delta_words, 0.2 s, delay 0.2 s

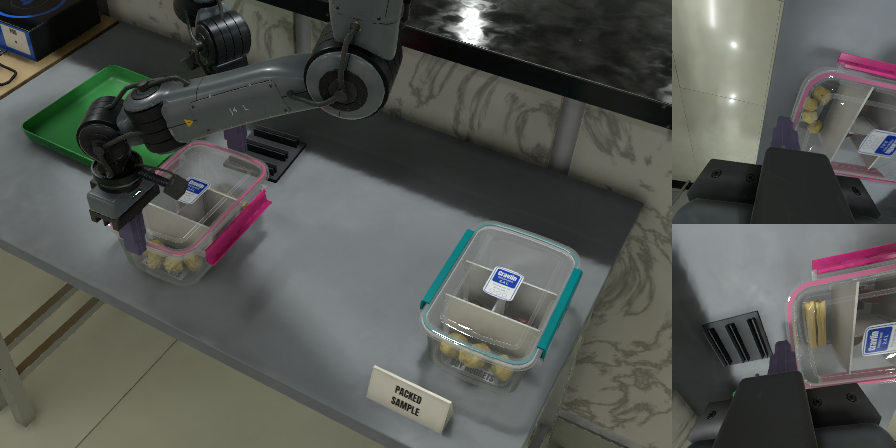R -162 877 1125, 3 100 0, -48 2 -88, 0. L -293 878 888, 1 100 -2, 47 1 88, 0. Base. Camera 1778, 0 69 73, 100 -1 0

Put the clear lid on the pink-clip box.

R left 2 down 3 near 5 tipnear 1 L right 2 down 4 away 3 tipaway 1
